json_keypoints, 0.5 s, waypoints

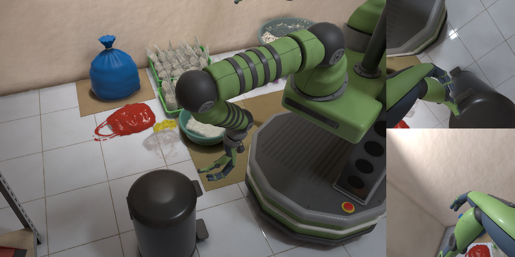R 609 -73 770, 44 88 -18, 90 -44 6, 118, tips 15 -28 141, 23 110 144, 6 110 144. L 250 492 402, 43 71 -56, 34 44 83, 45, tips 15 -11 146, 23 -70 144, 6 -71 144. Camera -245 1122 1463, 46 -52 -72, -75 -66 0
{"right": {"points": [555.8, -178.6, 791.1, 547.4, -42.8, 765.5, 671.0, -103.7, 774.3], "thumb": [15.1, -27.7, 140.8], "index": [23.2, 110.2, 143.8], "middle": [6.2, 110.4, 143.8]}, "left": {"points": [198.7, 406.3, 469.4, 261.0, 506.1, 429.2, 238.8, 477.3, 375.6], "thumb": [15.0, -10.9, 146.2], "index": [23.4, -70.5, 143.6], "middle": [6.0, -70.8, 143.7]}}

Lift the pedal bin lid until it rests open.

{"right": {"points": [555.8, -178.5, 790.9, 547.4, -42.7, 765.5, 671.0, -103.6, 774.2]}, "left": {"points": [188.5, 405.6, 426.4, 238.2, 515.5, 396.4, 225.0, 486.9, 339.8], "thumb": [15.1, -10.9, 146.2], "index": [23.6, -70.5, 143.7], "middle": [6.0, -71.1, 143.3]}}
